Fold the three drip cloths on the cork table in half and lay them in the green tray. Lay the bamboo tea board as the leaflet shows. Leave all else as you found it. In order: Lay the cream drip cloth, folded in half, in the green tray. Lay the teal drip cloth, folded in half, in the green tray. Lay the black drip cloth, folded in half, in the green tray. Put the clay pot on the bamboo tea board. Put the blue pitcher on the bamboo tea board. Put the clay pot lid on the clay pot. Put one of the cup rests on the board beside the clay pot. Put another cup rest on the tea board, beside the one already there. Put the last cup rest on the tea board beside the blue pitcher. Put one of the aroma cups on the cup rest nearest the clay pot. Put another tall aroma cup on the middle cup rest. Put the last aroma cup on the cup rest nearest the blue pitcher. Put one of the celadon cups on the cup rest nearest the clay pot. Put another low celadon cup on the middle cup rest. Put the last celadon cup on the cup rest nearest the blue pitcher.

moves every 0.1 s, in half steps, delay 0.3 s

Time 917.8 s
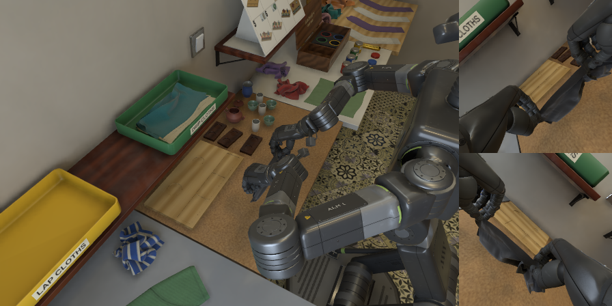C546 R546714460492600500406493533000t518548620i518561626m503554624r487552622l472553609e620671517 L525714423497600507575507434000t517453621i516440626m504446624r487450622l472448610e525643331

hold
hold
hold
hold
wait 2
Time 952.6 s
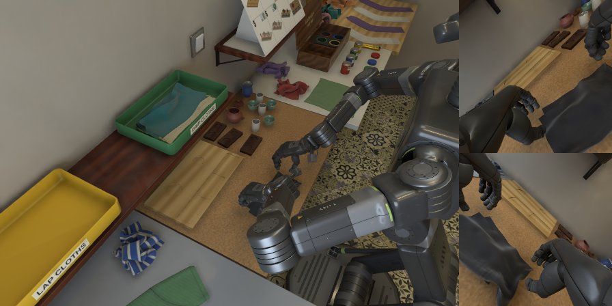C546 R555743468496600498406497533035t515522625i521572625m504572625r487572622l473574609e634679518 L525743427499600504575503434035t515478625i521428625m504428625r487428622l472426610e526659340

hold
R501498498
R501500496 L503500500
R502502491 L505502496
R501504486 L509504494i500501500m500501500
R500508480 L514508491
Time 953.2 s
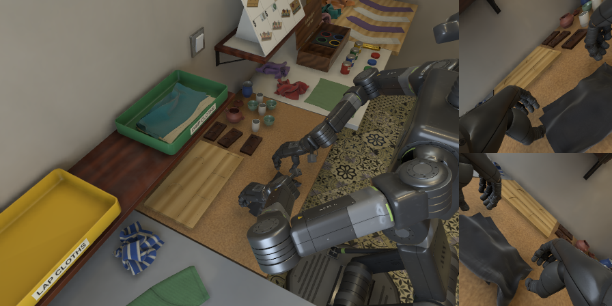C546 R555743468496600498406497533035t515522625i521572625m504572625r487572622l473574609e634680518 L525743426499600504575503434035t515478625i521428625m504428625r487428622l472426610e526659340

R500510477t500501500i500499500m500499500r500499500l500499500 L514512491t500499500r500501500l500501500
R501514478 L514514491
R503514482 L510512493i500501500m500501500
R501514488 L509514494
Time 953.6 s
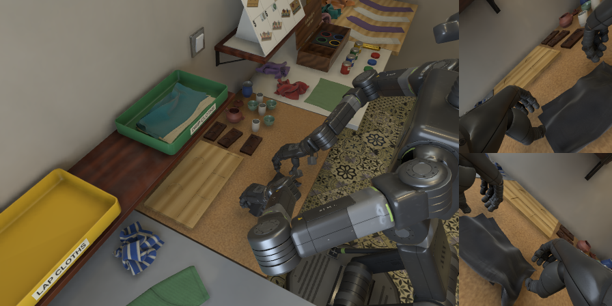C546 R555744465496600498406497533035t515522625i521572625m504572625r487572622l473574609e633681516 L526744426499600504575503434035t515478625i521429625m504428625r487428622l472426610e526660340

R502514491 L506516499
R501518496 L503516500
R503520500 L502516501e500506507
R502520501 L503518500e500506507
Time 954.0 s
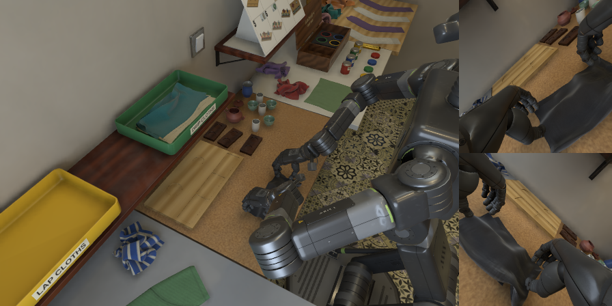C546 R555747462496600498406497533033t515523625i521571625m504571625r487571622l473573609e632684514 L528747424499600504575503434033t515477624i521430625m504429625r487429622l472427610e527662339

R502520501 L502518501
R500518500 L501516498
R501514498e497502498 L501514498
R501510498e497500498 L501510498
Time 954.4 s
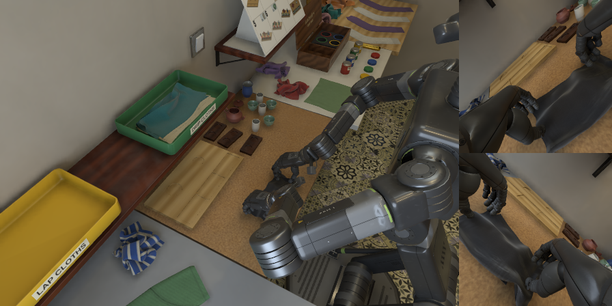C546 R555751461496600498406497533033t515523625i521571625m504571625r487571622l473573609e632686512 L529751424499600504575503434033t515477624i521430625m504430625r487429622l472427610e527664340

R502510501e498500499 L501510498
Rt501500500 Lt501500500
Rt502500500
hold
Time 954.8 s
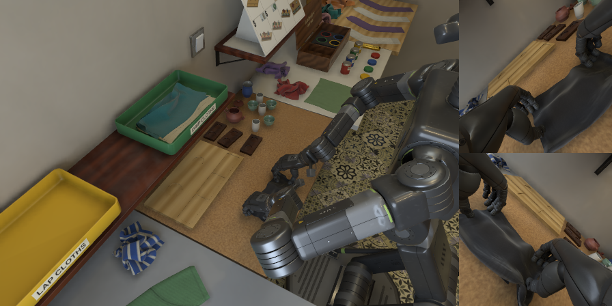C546 R555753461496600498406497533033t514523624i521571625m504571625r487571622l473573609e632686512 L529753424499600504575503434032t514477624i521430625m504430625r487429622l472427610e528665341

R502508501502500501500
Lt502501501
Rt502500500
Rt502502500i500498500m500498500r500498500l500498500 Lt502499501i500502500m500502500r500502500l500502500
Rt502505500i500497500r500494500l500494500 Lt501495499i500503499r500507500l500507500
